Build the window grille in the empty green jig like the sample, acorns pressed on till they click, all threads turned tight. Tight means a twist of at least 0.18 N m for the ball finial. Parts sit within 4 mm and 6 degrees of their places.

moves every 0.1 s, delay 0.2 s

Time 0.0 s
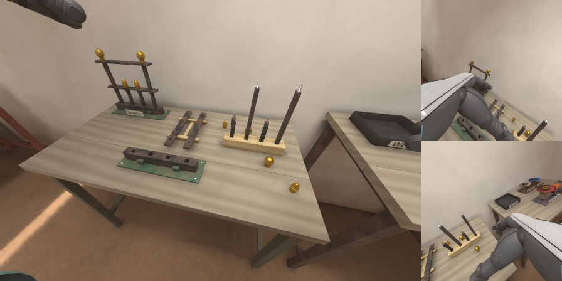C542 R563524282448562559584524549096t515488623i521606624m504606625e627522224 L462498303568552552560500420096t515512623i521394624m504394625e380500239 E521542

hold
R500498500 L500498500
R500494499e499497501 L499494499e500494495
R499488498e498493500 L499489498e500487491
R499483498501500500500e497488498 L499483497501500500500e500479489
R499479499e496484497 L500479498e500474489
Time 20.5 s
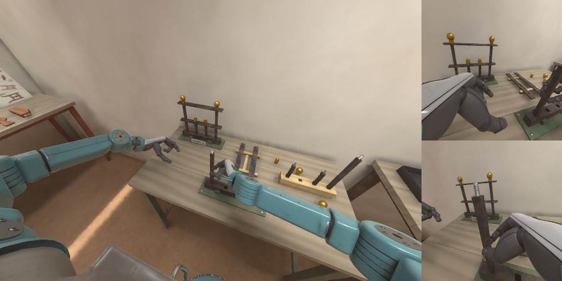C542 R505627344433568528537498593004t516533624i516559626m506545563e586584264 L458619360566571476466500406037t515489624i515418625m506457575e385564290 E521542

R504495498t501498500i500502500
R508492497501501500500t500492500i499510500m500499504
R512490496500502500500t500487500i499514500
R517489495500505500500t499489500m500499508e514496495
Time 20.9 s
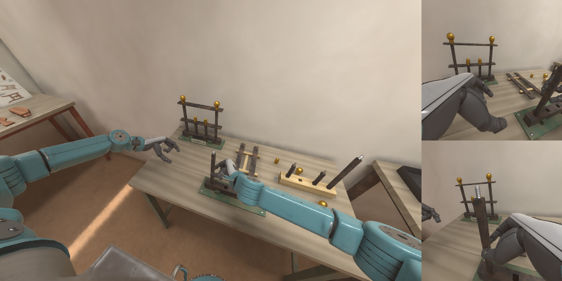C542 R506626343433568528537498593007t516531624i516561626m506545563e588584264 L458619360566571476466500406037t515489624i515418625m506457575e385564290 E521542

R522489494500509500500e515498492
R526491494500513501500m500500506e513503489
R529493495499516501500m500500504e510506488
R531496497499518500500e508506489
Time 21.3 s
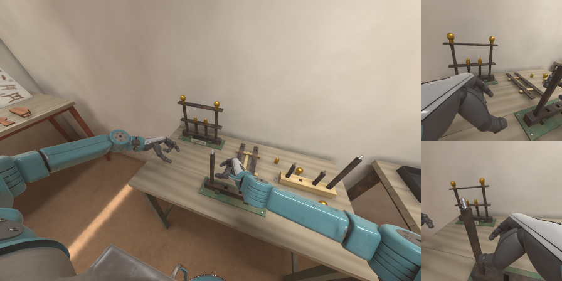C542 R514621341436568535546497589025t515519624i515574626m506543571e594583260 L458619360566571476466500406037t515489624i515418625m506457575e385564290 E521542

R533498497500518500500e507506489
R535499498500518500500e507506489
R536499498500518500500e506505490
R536500499500518500500e505504491
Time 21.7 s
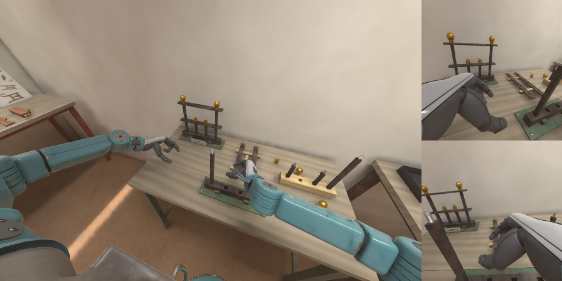C542 R528619340446568550567498575025t515519624i515575626m506543574e598586256 L458619360566571476466500406037t515489624i515418625m506457575e385564290 E521542

R536501499500518500500e504504492
R537502499500519500500e503504493
R537502499499519500500e502503495
R537502500499518500500e502502496
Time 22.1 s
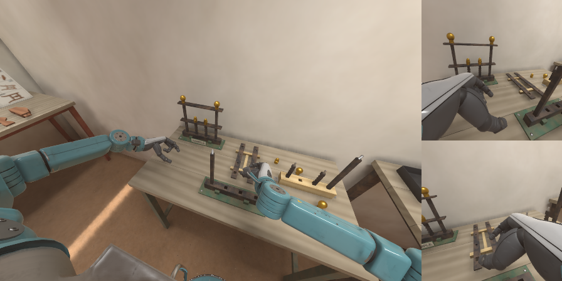C542 R544619340460568562584499555025t515518624i515575626m506543574e600588252 L458619360566571476466500406037t515489624i515418625m506457575e385564290 E521542

R537502500500518500500e501502496
R537502500500518499500e500502497
R537502501500518499500e499502499
R536503502500519500500e498501501
